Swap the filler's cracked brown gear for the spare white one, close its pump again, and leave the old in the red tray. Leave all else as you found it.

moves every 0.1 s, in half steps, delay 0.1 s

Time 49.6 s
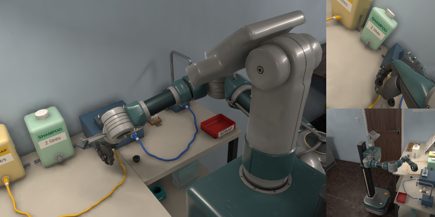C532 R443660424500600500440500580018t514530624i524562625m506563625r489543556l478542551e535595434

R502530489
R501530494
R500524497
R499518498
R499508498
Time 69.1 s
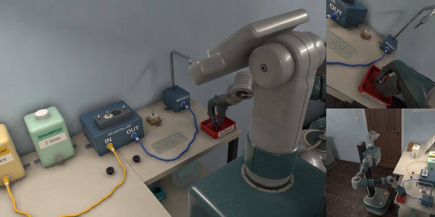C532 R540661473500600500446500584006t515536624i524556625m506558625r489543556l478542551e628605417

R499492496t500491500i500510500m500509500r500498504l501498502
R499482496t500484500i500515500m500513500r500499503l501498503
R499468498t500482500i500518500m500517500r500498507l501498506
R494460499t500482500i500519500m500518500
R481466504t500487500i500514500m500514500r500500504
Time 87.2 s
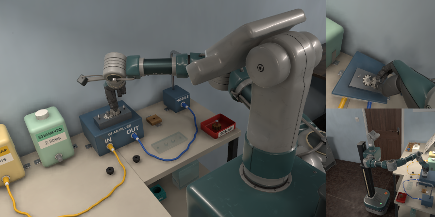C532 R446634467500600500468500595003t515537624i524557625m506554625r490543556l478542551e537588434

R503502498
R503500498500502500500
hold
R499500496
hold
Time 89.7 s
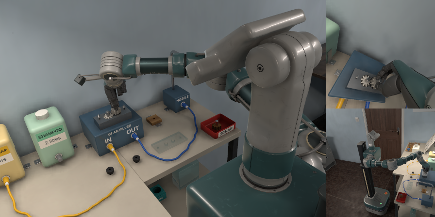C532 R446634468504600501471500596003t515537624i524556625m506554625r490543556l478542551e536587433

R499500496
R496500495
hold
R498500497
R499502498
R499504498
R500506497
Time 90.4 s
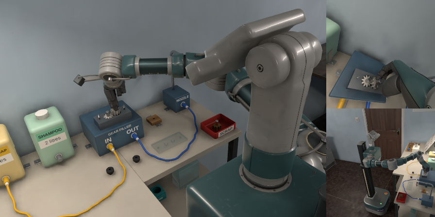C532 R446634468504600501471500596003t515537624i524556625m506554625r490543556l478542551e535588433

R499506496
R500508497
R500508497
R500508497
R499508496
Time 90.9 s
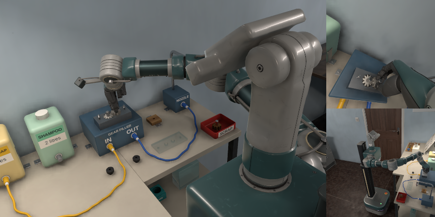C532 R446636468504600501471500596003t515537624i524556625m506554625r490543556l478542551e535589433

R499508496
R499508498t500507498l500500499
hold
R500502497
hold
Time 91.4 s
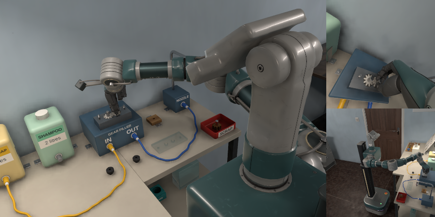C532 R446638468504600501471500596003t515537624i524556625m506554625r490543556l478542551e535589433

hold
R499500496500502500500t500503499i500498499m500499499
Rt500501500i500500501m500499500
R500498497500502500500t500499500i500501500m500501500
Rt500498500i500502500m500502500
R498496497t500498500i500502499m500503500
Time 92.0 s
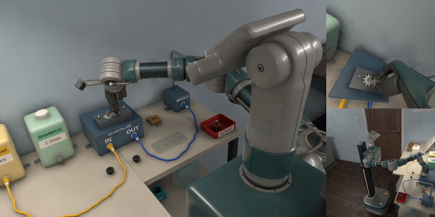C532 R446638468504600501472500596006t515535624i524557626m506555625r490543556l478542551e535589433

R498492497t500497500i500503500m500504500
R499488496t500492500i500509500m500512500r500498503l500498503
R500482497t500487500i500514500m500515500r501497504
R500470497t500483500i500517500m500518500r500498506l501498506
R502462496t500481500i500518500m500518501l501500504
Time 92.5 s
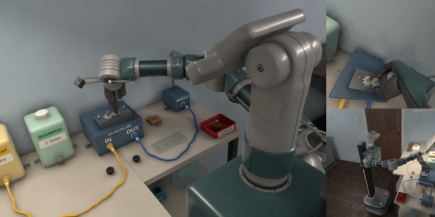C532 R446635468504600501472500596028t515525624i524569625m506568625r490540559l478540553e535588433

R517472493500496503500t500481500i500518500m500518500l501500503
R536488491499492508500t500481500i500518500m500518500r500500502l500500502
R568496485498490507500t500481500i500518500m500518500r500500502
R592496477498488501500t501482498i500517499m500518500r500500502l500500502
R604496473500486500500m500513500r500500502
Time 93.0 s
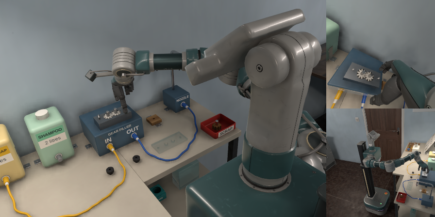C532 R456630466500600500466500594086t514496625i524597625m506596625r490540564l478540558e546586436

R605502470500486500500r500500502
R597526473499488498500l501499501
R585556477499488498500
R570582481499486498500
R557592483499486498500
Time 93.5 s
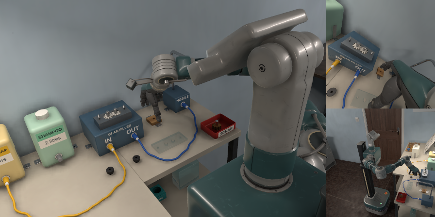C532 R482638460500600501455499589096t515488623i524605624m506606625r490540566l479539560e575589440

R544588485499488498500
R533582488499490498500
R526568491500492500500
R522554493500494500500
R515534494500494500500
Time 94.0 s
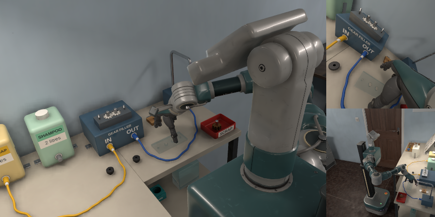C532 R492659457500600500447500585096t515487623i524605624m506606625r490540566l479539560e588600439

R509520496
R502508496
hold
hold
hold
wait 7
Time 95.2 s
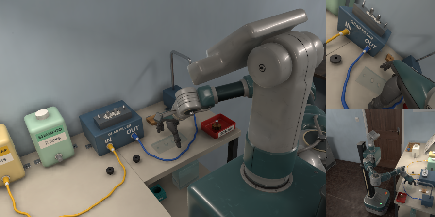C532 R493663457500600500445500584096t515487623i524605624m506606625r490540566l479539560e590602439

R500514500t500511502i499492501m500495500
R501526502t500517502i499486501m500489500
R500526500t500517501i500486500m500488500
R499516498t499512500i500489500m500488500
R499508498t499511500i500488500m500488500
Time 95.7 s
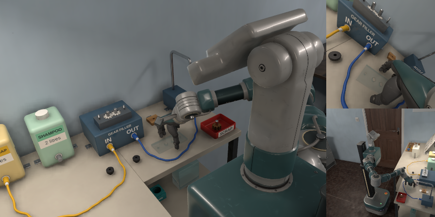C532 R493668458500600500445500584074t516504624i524591625m506595625r490540566l479539560e590604439

Ri500487500m500488500
Rt500508500i500488500m500488500
Ri500495500m500489500
Ri500499500m500501500
Rt501512499i499496500m500500499r500500498l500500498
